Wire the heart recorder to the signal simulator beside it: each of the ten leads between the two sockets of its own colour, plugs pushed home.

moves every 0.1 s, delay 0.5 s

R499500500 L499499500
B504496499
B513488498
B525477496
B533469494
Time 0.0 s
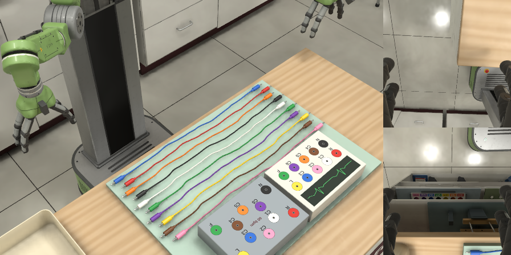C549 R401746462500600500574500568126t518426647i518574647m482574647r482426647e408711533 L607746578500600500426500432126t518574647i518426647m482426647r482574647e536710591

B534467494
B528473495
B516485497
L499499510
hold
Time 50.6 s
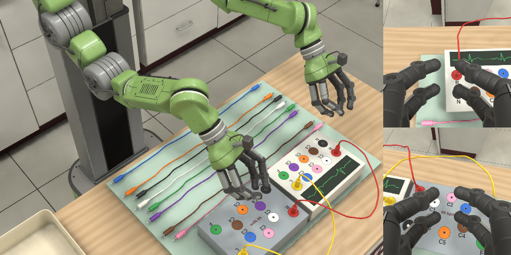C549 R530728397554577465446499416017t518483647i518516646m482517647r482483647e447708472 L594728461537576447417501444016t518517647i518484647m482483646r482517647e514686548

R475514497502475516500 L496514511513527502500
R475515498501475516500 L496515512513528500500
R474515499500475516500 L495516512512528499500
R474515501498475516500 L494516512511527498500
R474516501496475515500 L493516512511527497500
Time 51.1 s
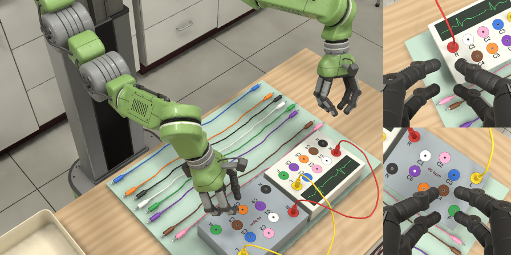C549 R516733394535594494485499401017t518483647i518516646m482517647r482483647e449693457 L593734466506591459401501487016t518517647i518484647m482483646r482517647e529677541

R473517502495475514500 L493517513511528495500
R472519502494476514500e501504502 L493519513511528494500e498532490
R473522502493476513500e501500504 L493522514510526494500e494538493
R474526502492477512500 L493528514509525493500
R479528502493483509500 L495528511506519494500
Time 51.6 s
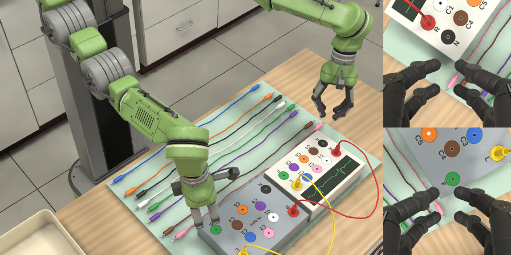C549 R501743392506600501535499406017t518483647i518516646m482517647r482483647e451688453 L591743473492598482409500540016t518517647i518484647m482483646r482517647e535674534

R488528502496491505500 L495528507503510497500
R497518500 L499518502
R500509501499500500500
hold
hold
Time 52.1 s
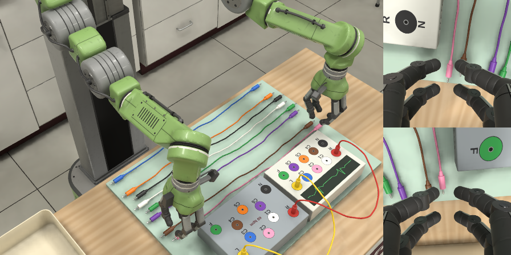C549 R489756392487599489566500425017t518483647i518516646m482517647r482483647e449695460 L589757480498600499432500574016t518517647i518484647m482483646r482517647e532688532

hold
hold
hold
L498499501
hold
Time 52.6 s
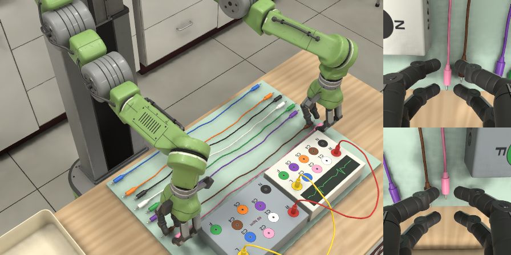C549 R489760392487598488567500425017t518483647i518516646m482517647r482483647e449697461 L589760479499600499433500574016t518517647i518484647m482483646r482517647e532690532

hold
L498499502
hold
L499500501
R498504502 L499504500500501500500
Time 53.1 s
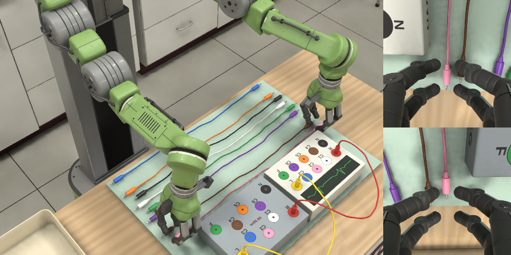C549 R489760392487598488566500425017t518483647i518516646m482517647r482483647e449697461 L589760479499600499433500574016t518517647i518484647m482483646r482517647e532690532

R498508502501501500500 L498509500500502500500
R498511502 L497512501500502500500
R499510501 L498510501
R499510501 L498510501
R498508502 L499508501
R499505502 L498506502
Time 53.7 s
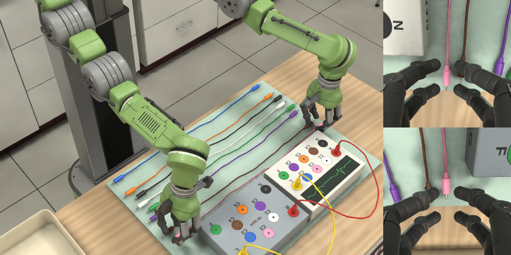C549 R489761393487598488566500425017t518483647i518516646m482517647r482483647e448697461 L588762480499600499434500575016t518517647i518484647m482483646r482517647e532690532

hold
Lt500503501
L498503502
Lr500503502
Ri500500501 Lt499504502
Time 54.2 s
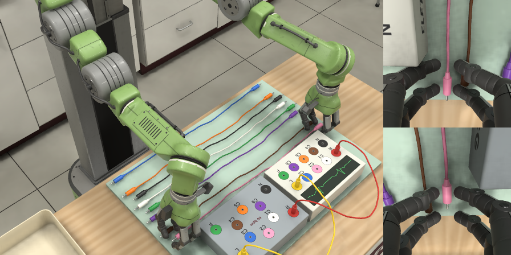C549 R489765393487598489566500425017t518483647i518517646m482517647r482483647e449697460 L588766479499600499435500576015t519515646i518484647m482483646r482515646e532691531

Li500499500r500504502
Rt501500500 Li500501500r500502501
Rt500505500i500495500m500495500r500505500 Lt500496501i500505500m500504501r500496501
Lt500495500m500504500r500495500
Ri500495500m500495500r500505500 Lt500494500i500505500m500505500
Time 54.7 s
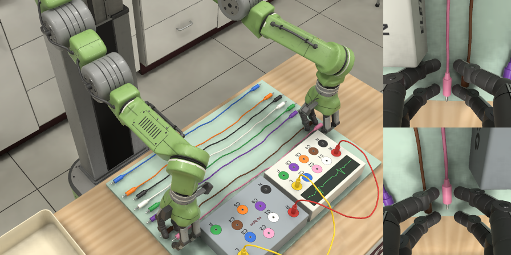C549 R489766392487599489566500425017t518483646i518516646m482517647r482483647e449697460 L588766479499600499435500576014t519515646i518484647m482483646r482515646e532691531

Rt500505500i500494500m500495500r500505500 Lt500494499i500506499m500507499r500493499
Rt500505500m500495500r500505500 Lt500494500i500506500
Rt501500500i500493499m500495500r500505500 Lt500495500i500505500m500505500
Rt500498500i500497499m500495500r500505500 Lt500495500i500505500m500500499r500499500
Rt500503498i500493497m500497498r500503498 Lt500493499i500507499m500500499
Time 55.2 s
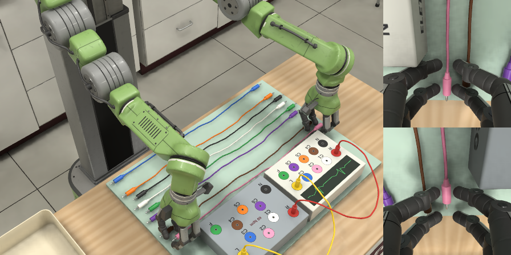C549 R489765392487599489566500425012t518487647i518515647m482513647r482487647e449697460 L588766479499600499435500576008t518512647i518488647m482484647r482514647e532691532

Rt500508497i500488495m500493496r500507496 Lr500499499
Rt500509497i500488495m500492495r500508495 Lt500496498i500504498m500502499r500497498
Rt500507498m500493497 Lt500492496i500509496m500507498r500491497
Rr500507497 Lt500490495i500513494m500511496r500488496
hold
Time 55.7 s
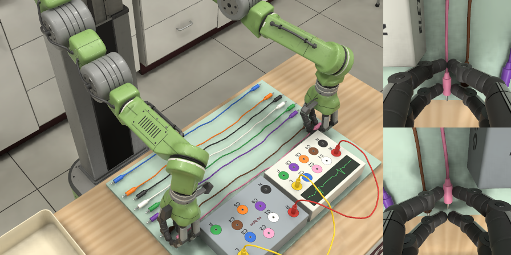C549 R489765392488599488566499425009t518489647i518514647m482507647r482493647e449697460 L588766479499600499435500576000t518507648i518492648m482487647r482513647e532691531

hold
hold
R498503502
hold
hold
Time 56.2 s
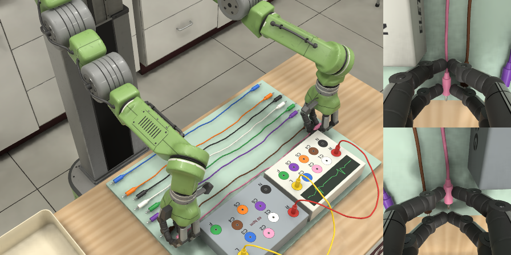C549 R489765392487599488566500425006t518491646i518513647m482506646r482494645e449697460 L588766479499600499435500576000t518506648i518492648m482488646r482511647e532691532

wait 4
L498499501
R498502502 L498492500
R498501502 L497483499
R498500502 L497476499
R499500501 L495475499
R500499499 L495476499
R500499497 L494479497
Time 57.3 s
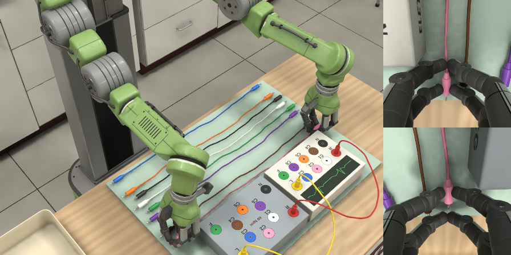C549 R489765392487599489566500425006t518491647i518513647m482506646r482494645e449697460 L588764479499600499435500576000t518506648i518492648m482488646r482510647e532691532

R498499495 L493483495
R495499493 L491489493
R492499493 L489493493
R490500493 L489495494
R490501495 L490496494
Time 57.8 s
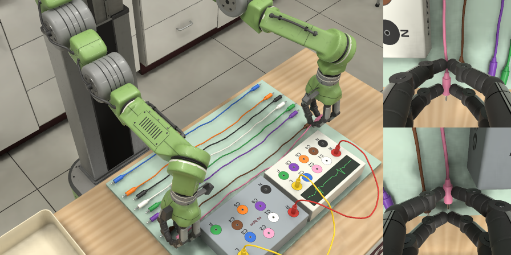C549 R489765391487599489566500425006t518491647i518513647m482506646r482494645e449696459 L586753478499600499435500576000t518506648i518492648m482488646r482510647e530688532

R492501497 L492498496
R496501499
hold
hold
hold
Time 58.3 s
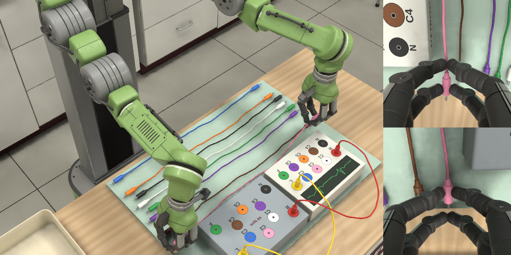C549 R486765388487599489566500425006t518491647i518513646m482506646r482494645e448695457 L582750474499600499435500576000t518506648i518492648m482488646r482510647e528686530

L499499500
hold
Rt500507497i500490497 L499499500
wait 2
Ri500491497
Rt500503499i500496499m500497499r500503499
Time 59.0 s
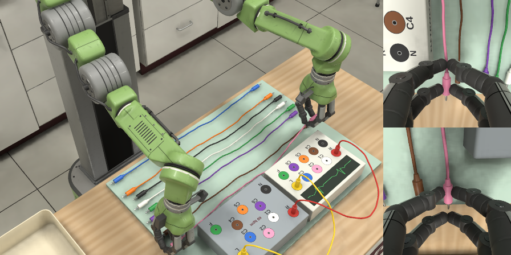C549 R486765387487599489566500425006t519491647i518513646m482506646r482494645e448695456 L581750474499600499435500576000t518506648i518492648m482488646r482510647e528686530

Rt500499500i500501500m500501500r500499500
hold
Rt500498500i500502500m500502500r500498500
Rt500498500i500503500m500502500r500498500
Rt500496500i500504500m500503500r500497500
Rt500493500i500507500m500507500r500493500
Rt500493500i500507500
Rt500493501i500507501m500506501r500494501
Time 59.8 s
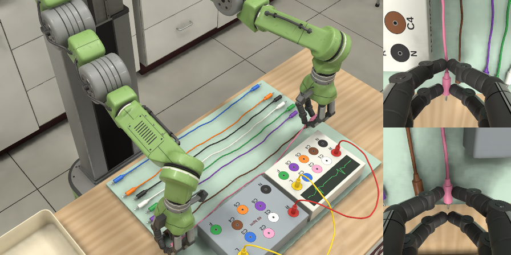C549 R486765387487599489566500425008t519490647i518513647m482508646r482493646e448695456 L581750473499600499435500576000t518506648i518492648m482488646r482510647e528686530

Ri500506501
Rt500498501i500501501
Rt500501500i500499500m500497499r500503499
R499496502t500505499i500493498m500492497r500508497
R499489502t500506498i500491498m500491497r500509497
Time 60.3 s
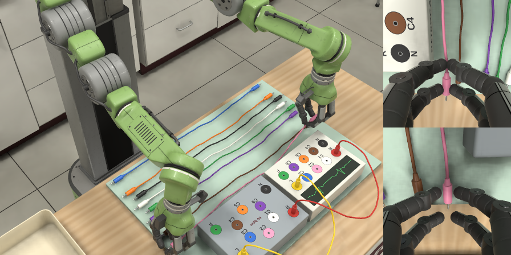C549 R485766387487599489566500425017t519484646i518518646m482514646r482486646e448695456 L581750473499600499435500576000t518506648i518492648m482488646r482510647e528686530

R503484505502500496500i500492498
R509486511506500492500t500497501i500502502m500506502r500493502 L499499501
R512491513509500490500
R512495513509500491500
R508497509506500493500m500504501
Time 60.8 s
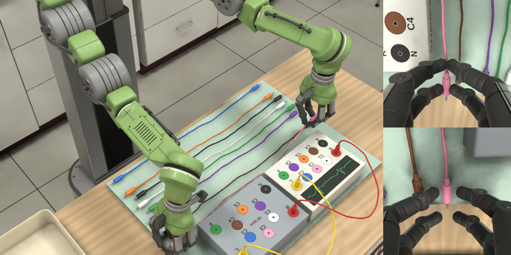C549 R485764387487599489566500425012t519487645i518515645m482510644r482490644e448695457 L581750473499600499435500576000t518506648i518492648m482488646r482510647e528686530

R503499505
hold
hold
hold
hold
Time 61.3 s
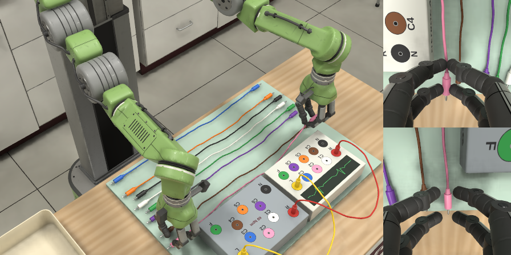C549 R491760392501600501566500425016t519484646i518516647m482515646r482484646e446693456 L581750473499600499435500576000t518506648i518492648m482488646r482510647e528686530

hold
hold
R499499502
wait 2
R499500502
R500504502
R500509502
R500511501
R500511501
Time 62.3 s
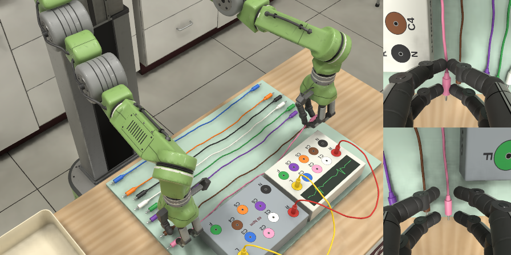C549 R491760392502600501566500425016t519484646i518516647m482516646r482483646e446693456 L581750473499600499435500576000t518506648i518492648m482488646r482510647e528686530

R500509501
R499508502
hold
R498503503
hold
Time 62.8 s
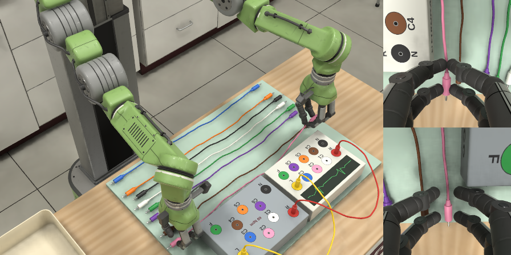C549 R492765392501600501566500425016t519484646i518516647m482516646r482483646e447694455 L581750473499600499435500576000t518506648i518492648m482488646r482510647e528686530

Rr500500501
hold
hold
Rt500504500i500495500m500496500r500504500
hold
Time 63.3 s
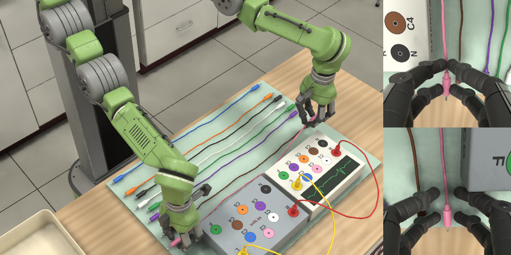C549 R492766392501600501566499425016t519484646i518516647m482516646r482483646e447694455 L581750473499600499435500576000t518506648i518492648m482488646r482510647e528686530

Rt500504500i500495500r500504500
Rt500504500i500495500m500495500r500505500
Rt500504500i500495500m500495500
Rt500504500i500495500m500495500r500505500
Rt500504501i500495500m500494500r500506500
Rt500504501i500495500m500494500
Rt500505500i500494500m500499500r500506500
